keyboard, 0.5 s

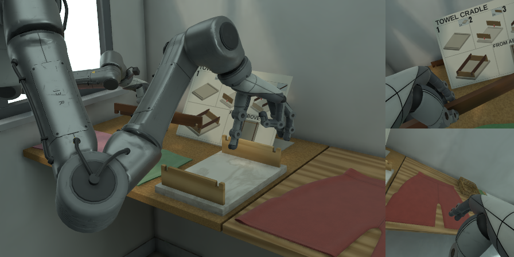R 126 348 935, 0 100 0, 91 0 40, 104, tips 9 -10 133, 26 112 135, 7 113 135, -11 44 72. L -162 532 1709, 27 95 -14, -45 0 -89, 5, tips 17 -39 134, 25 -60 135, 6 -60 135, -11 -46 60. Base. Camera 672, -1 33 94, 100 2 0

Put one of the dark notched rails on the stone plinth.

L> d66 r6 s59 e20 x5 thumb -1 0 0 middle 0 1 0
